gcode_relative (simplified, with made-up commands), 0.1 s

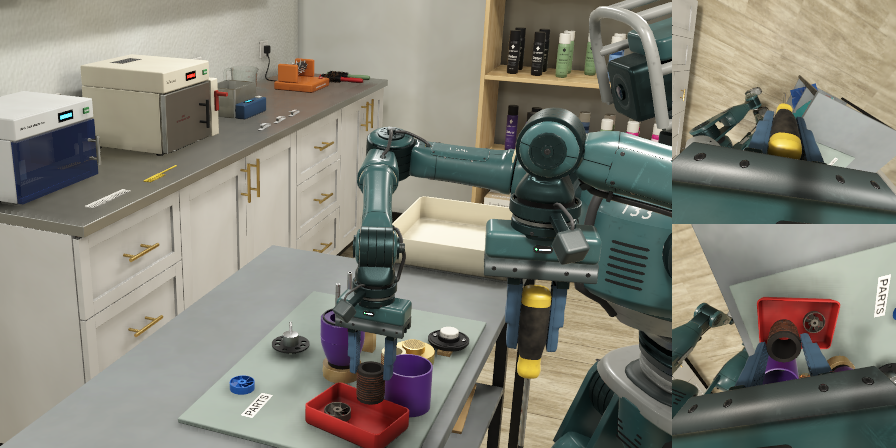R 434 -138 948, 0 0 -100, 76 -65 0, 46. L 428 298 1215, 0 1 -100, 88 -47 0, 29. Base. Camera 890 998 1622, -31 -89 -33, -95 32 2

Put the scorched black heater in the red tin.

T1 G91 G1 X-0.7 Y0.7 Z-13.1 A0.0 B0.0 C0.0 S35.9
T2 G91 G1 X0.0 Y0.0 Z0.0 A0.0 B0.0 C0.0 S1.0
